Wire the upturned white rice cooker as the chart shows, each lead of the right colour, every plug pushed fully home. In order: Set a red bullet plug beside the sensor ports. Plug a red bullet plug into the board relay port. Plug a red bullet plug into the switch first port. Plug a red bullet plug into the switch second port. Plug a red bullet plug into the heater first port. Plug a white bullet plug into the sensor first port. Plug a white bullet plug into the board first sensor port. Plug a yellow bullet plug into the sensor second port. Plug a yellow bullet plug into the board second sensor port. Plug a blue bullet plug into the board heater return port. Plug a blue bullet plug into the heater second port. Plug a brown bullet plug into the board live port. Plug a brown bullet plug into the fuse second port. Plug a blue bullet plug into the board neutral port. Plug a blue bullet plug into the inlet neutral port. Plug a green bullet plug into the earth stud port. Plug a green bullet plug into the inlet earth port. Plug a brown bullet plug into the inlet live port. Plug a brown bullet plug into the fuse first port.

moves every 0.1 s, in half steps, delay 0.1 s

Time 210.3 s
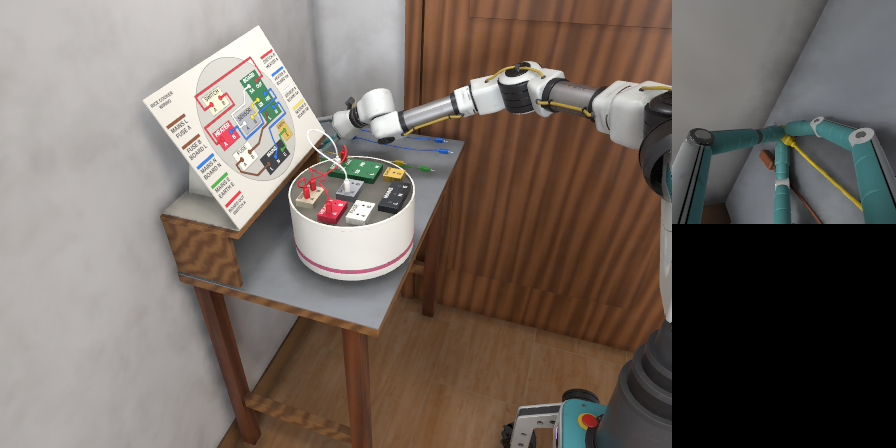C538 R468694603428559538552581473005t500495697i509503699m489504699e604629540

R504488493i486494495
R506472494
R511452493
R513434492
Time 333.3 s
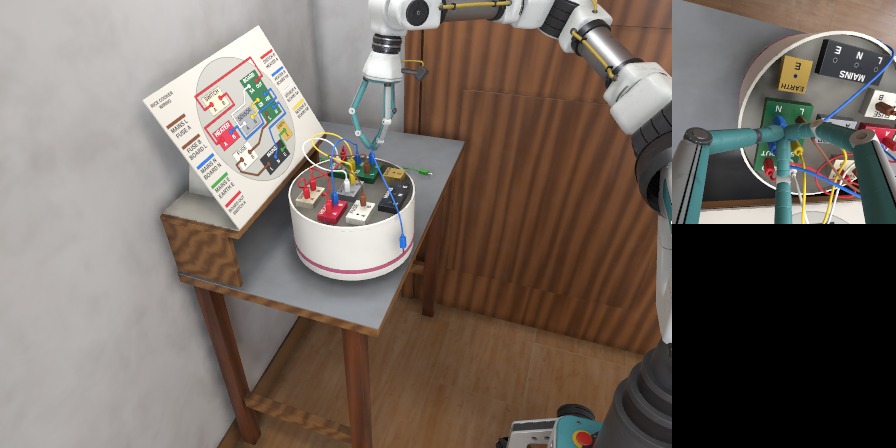C538 R513644510483597480436474428000t500493696i506503697m494502696e615583532

R501506496t500503501i497499501
R501510498t500504500i496498500m504498500
R501514498t500505500i495497500m505497500
R503518499t500505500i495497500
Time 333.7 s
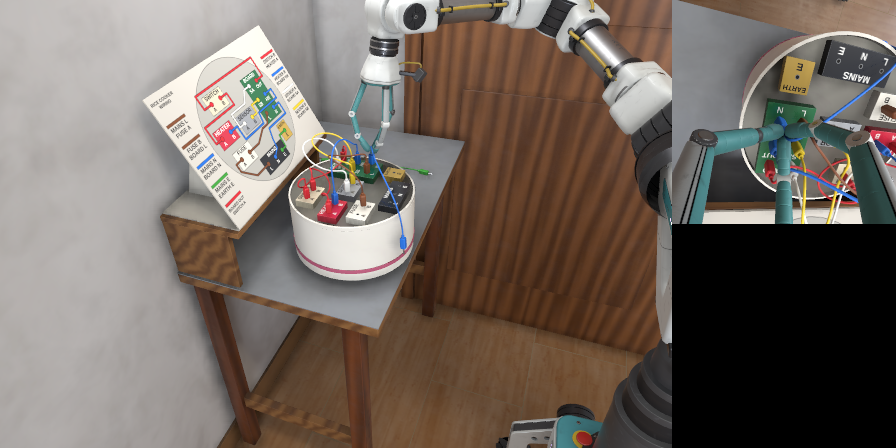C538 R513645509486598484435478427002t500494700i506504700m493504700e614583532

R503522499t500501500i494497500m505497500
R503522499t500509497i488493495m511493496
R503520499m512493495
Rt500509497i488493494
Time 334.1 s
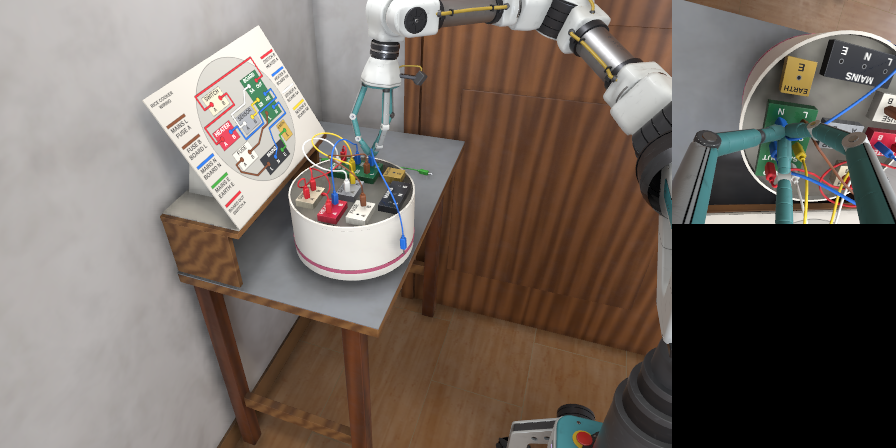C538 R513647510485598484435478427000t500495700i506503701m494504701e614584532

R501514498
hold
R501512496t500507497m511492496
R501506496t500503498i493495496m507495497
R501500496t500499499i498498498m503497498
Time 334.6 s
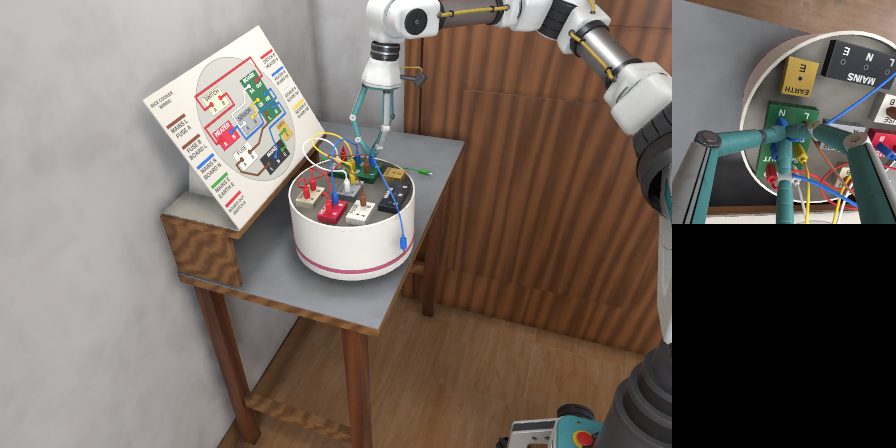C538 R513647510485597484435478427000t500497699i505504700m494505700e614584532

R501494498t500491501i506503500m495502500
R501488498t500484501i512507500m489506500
R501482498500500500500t500485501i512508500m487507501
R501478498t500494500i506504500m493504500
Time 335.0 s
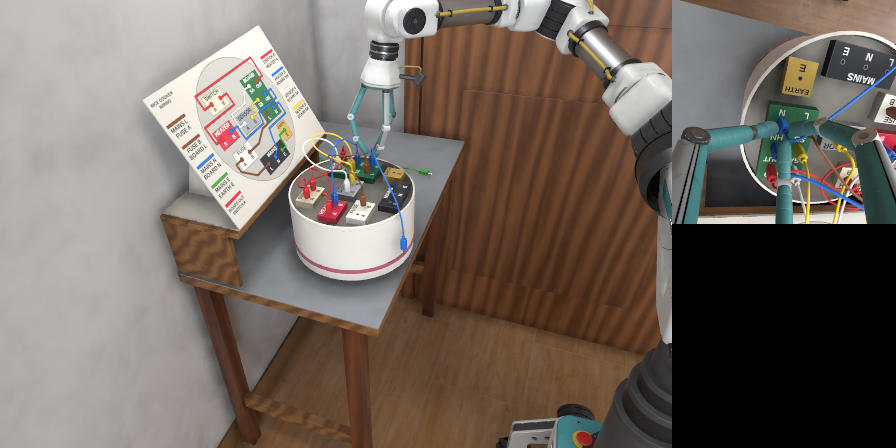C538 R513647510486598484435478427013t500487700i511506700m489507699e614584532

Ri501500500m499500500
Ri499499500
Rt500501500
R501496496
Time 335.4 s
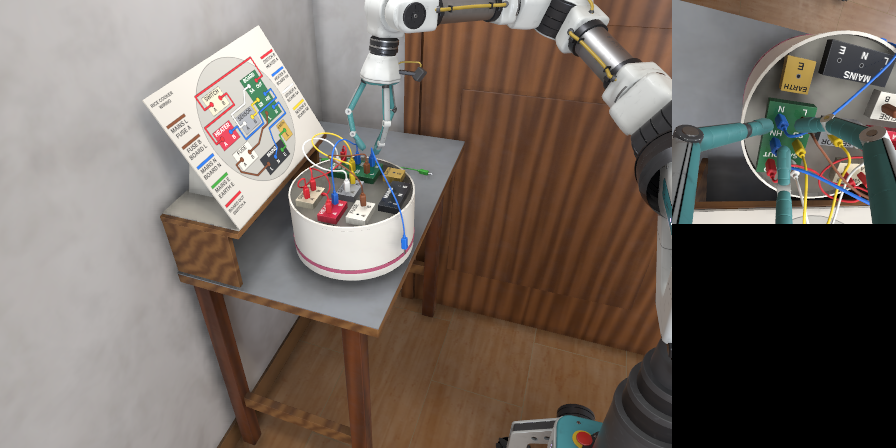C538 R513645510486598483435478427027t500480700i517510700m483510699e614583532

hold
hold
hold
hold
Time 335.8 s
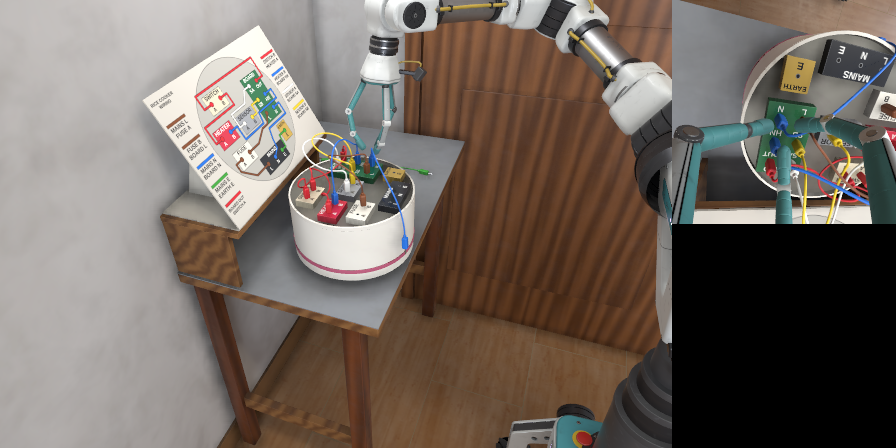C538 R513644510486598483435478427026t500481700i517510700m483509699e614583532

hold
R503498497
hold
hold
R501498498
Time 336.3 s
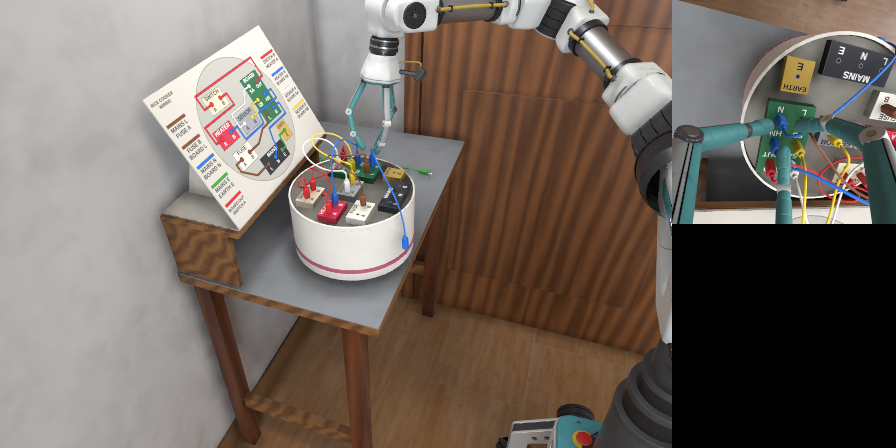C538 R513645510486598483435478427026t500481700i517510700m483509699e614583532

R501498498
hold
R503480499
R506450500e500482494
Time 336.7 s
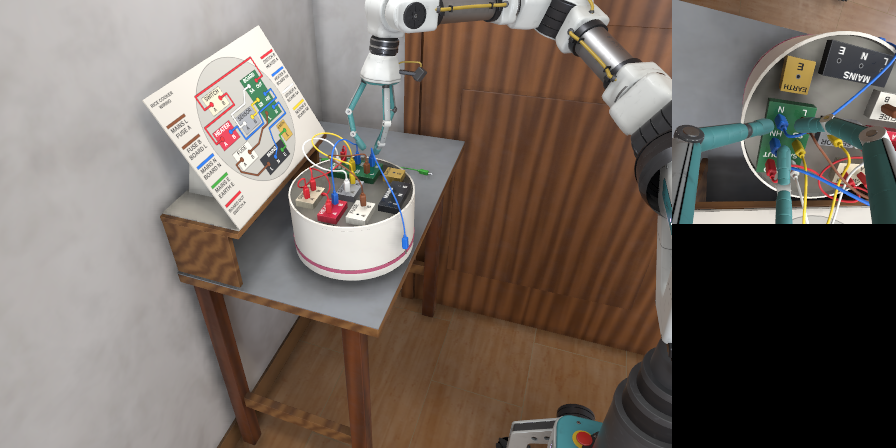C538 R513645510486598483435478427026t500481700i517510700m483509699e614583532

R507410498502506501500e498464487
R508376494503516499500e492448478
R513372462507532498500e496438473
R522394415509550497500
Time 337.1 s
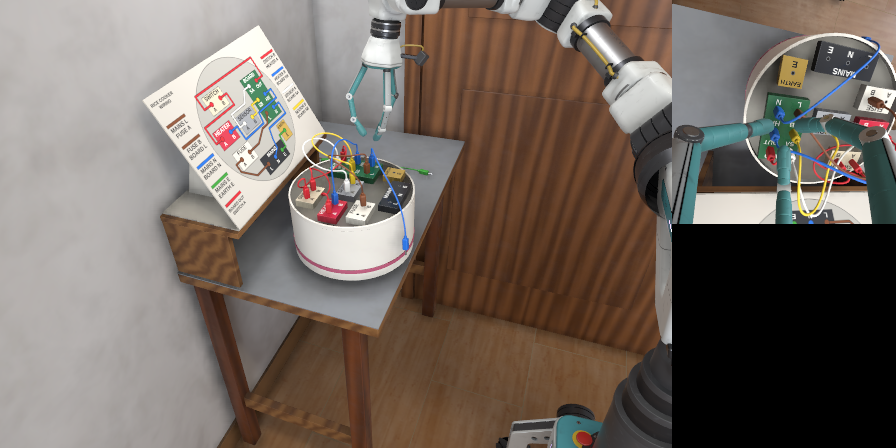C538 R513633510485598484433478429026t500481700i517510700m483509699e614578530

R533434370514568496500
R540468345515580499500e494432462
R539490334518590504500e483424450
R538500331516598508500
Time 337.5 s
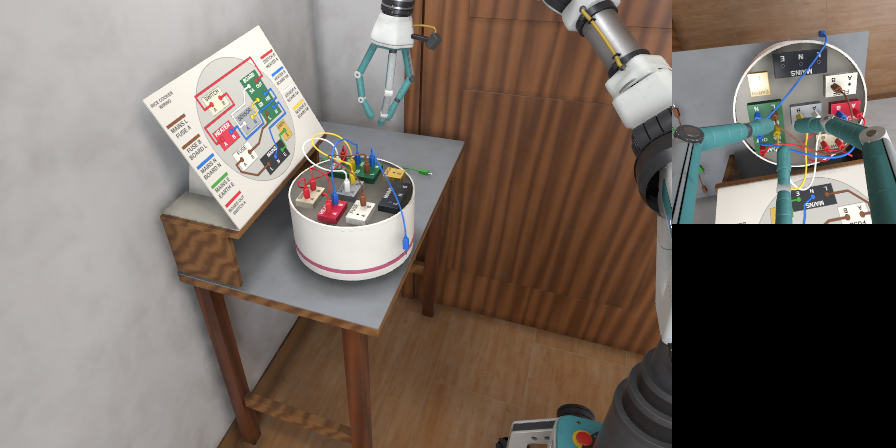C538 R517620497483598494416483449026t500481700i517510700m483509699e614567525

R535506333516604514500t500494500i505503500m495503500e448422423
R532508336517606518500t500488500i510506500m490506500e430428413
R532512336515606524500t500484500i513508500m486508500e419432397
R532516336515604530500t500484500i514509500m485509500e412434380
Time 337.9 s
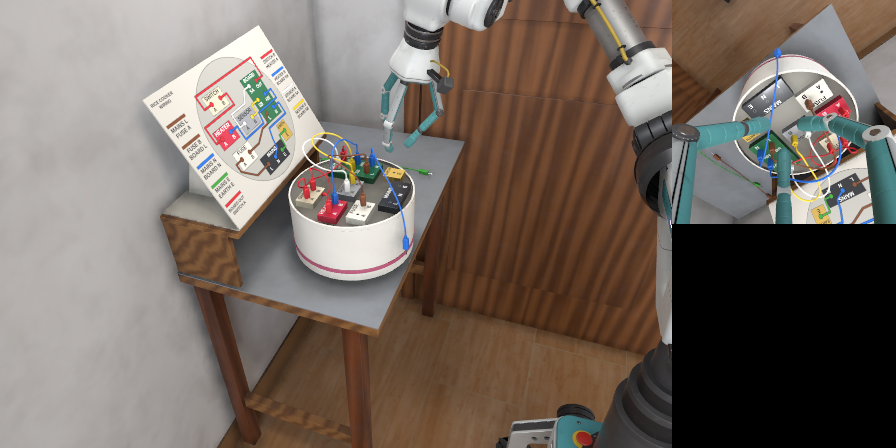C538 R523620468481597518402480506038t500474700i522512700m478512699e606552512

R531542352515600537500t500484500i515509500m485509500e415438364
R524580379514594539500t500486500i513507500m488507500e408464372
R513616424514588541500e402498395
R501640465511580542500
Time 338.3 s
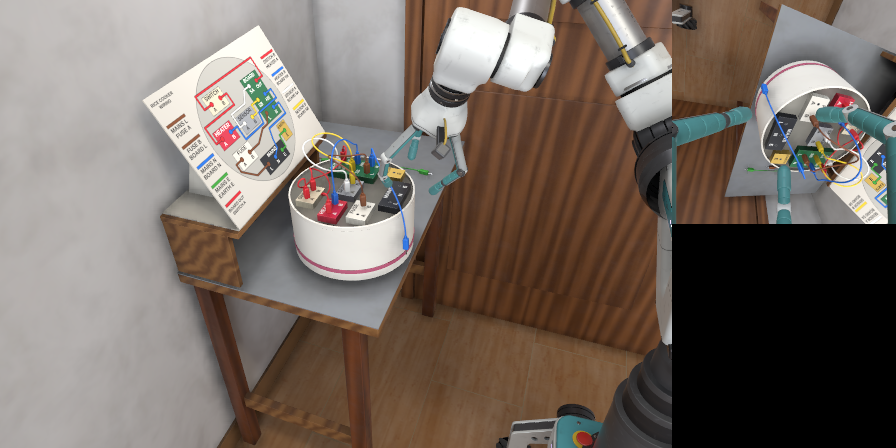C538 R528626444480590539426460554081t500453700i540523700m460523700e591541490

R493640496508566539500
R490630511506550532500
R489606515505534523500
R488584517
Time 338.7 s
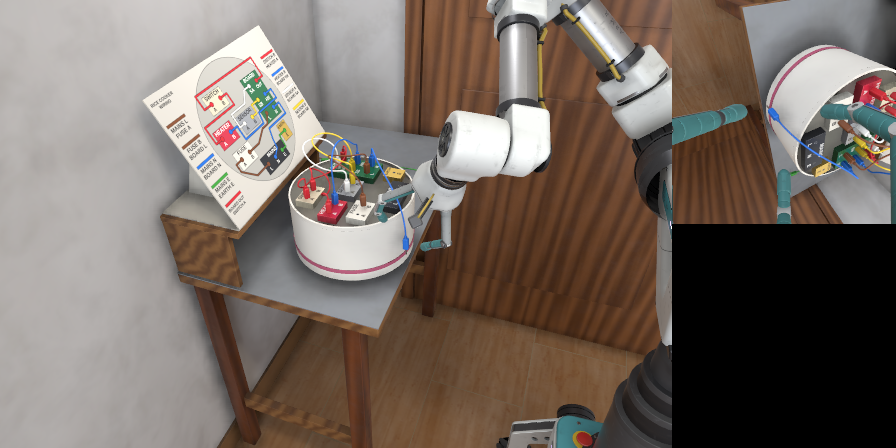C538 R527648441480582553464444574087t500449700i543525700m457525699e576545476

R492556512502508507500
R497530508
R500510500499500502500
hold
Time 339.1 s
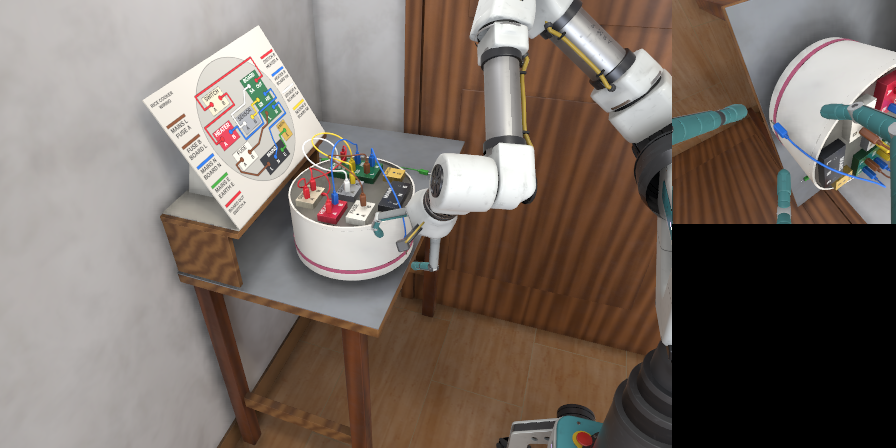C538 R525660444480580556473441576087t500449700i543525700m457525699e570550474

hold
R502500501498498499500i499500500m501500500
R505508516492492497500t500506500i495497500m505497500
R509518535485484495500t500512500i490494500m510494500e530514580
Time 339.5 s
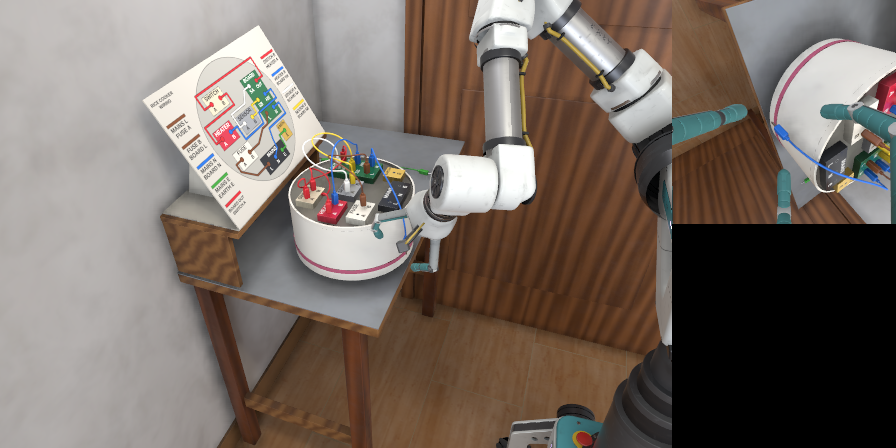C538 R525661444480581555473441576087t500450700i543525700m458525699e570550474

R518532561471470492500t500512500i490494500m510494500e564530642
R524544578461458491500t500512500i489494500m510494500
R523550575464462494500t500512500i489494500m510494500
R513550561476472496500t500513500i489494500m510494500
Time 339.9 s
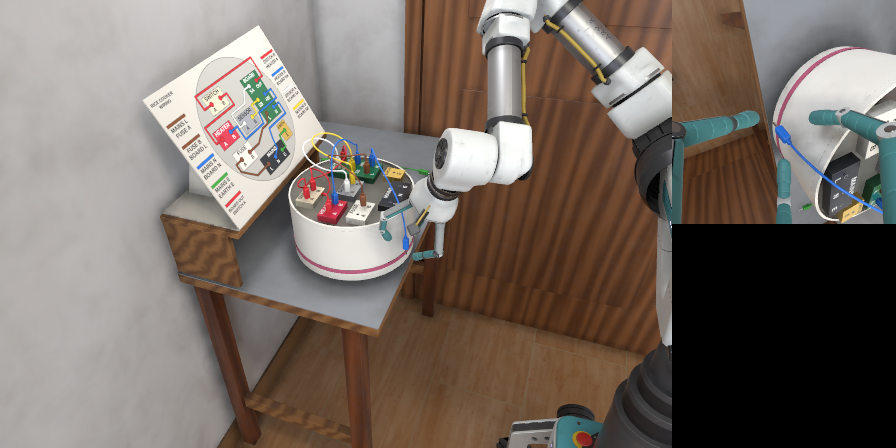C538 R528667453476589538457455579056t500466700i530517700m470517700e579554493

R501540536488486498500t500513500i489494500m511494500
R493528521t500513500i489494500m511494500e509546541
R492516510t500513500i489493500m511494500
R496508505t500506500i495497500m509495500
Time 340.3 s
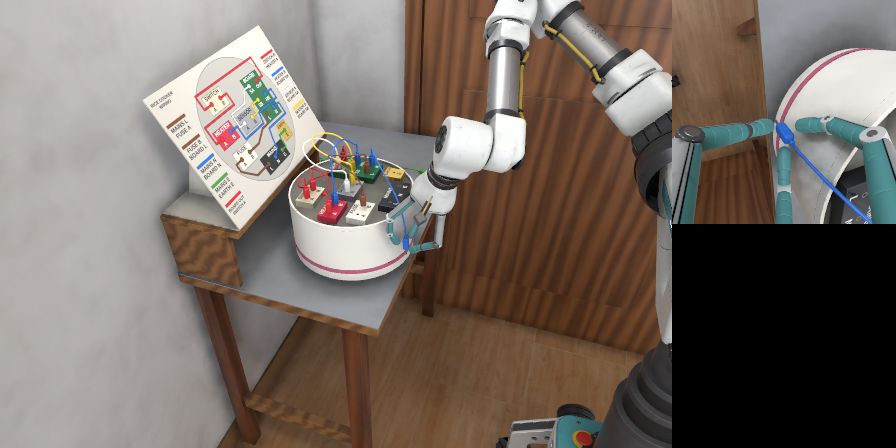C538 R528674459474592528450462578022t500484700i516509700m484509700e587563509

R497502501t500504500i495497500m505497500
R500500500t500504498i495497498m504498498
R501500498t500510496i487493495m511494495
Rt500515494i480489491m518490492
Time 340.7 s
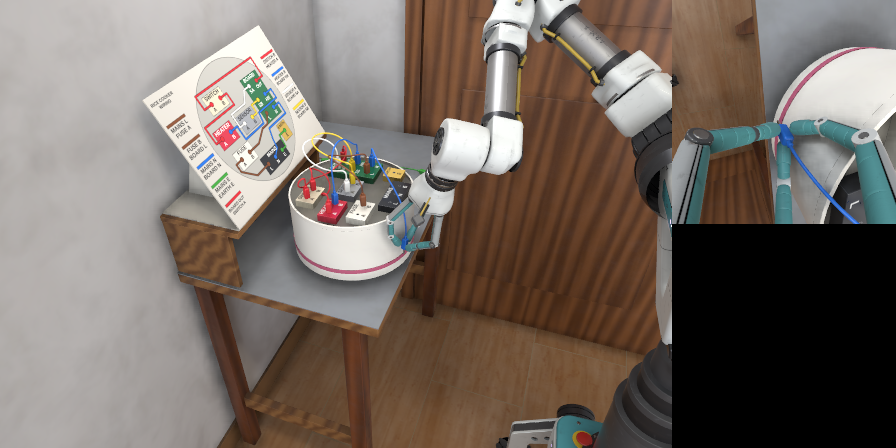C538 R527675460474592528450462578011t500490699i512506700m489506699e587565511

R503500497i480490491m519490491
Ri480491491m520490491
R503496499i480491491m521490491
R503490499
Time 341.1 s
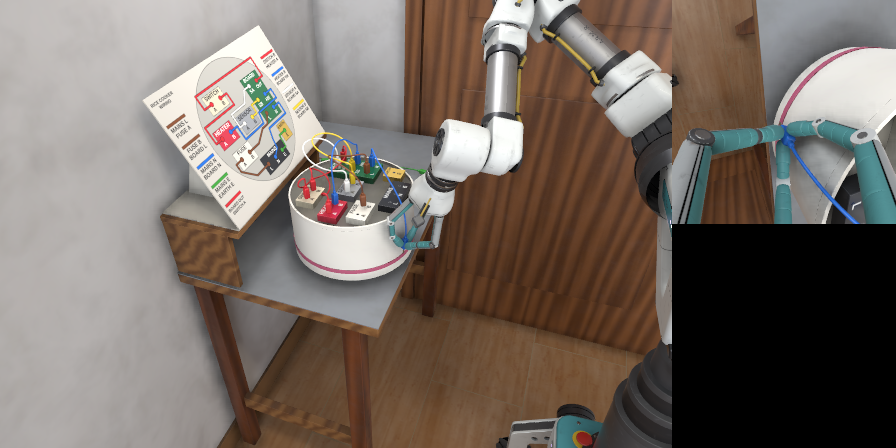C538 R527675460474592528450462578006t500494698i510504699m490505698e587566511

R503476497
R506458496
R506442494i479492491m521491491
R506436494
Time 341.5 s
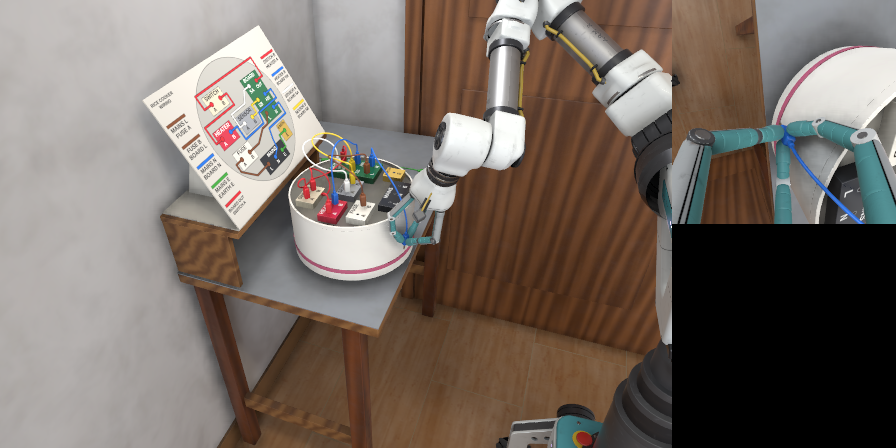C538 R528671460474592528450462578006t500494698i510504699m490505698e588564511

R506452496
R503472497
hold
Ri478493491m522492491
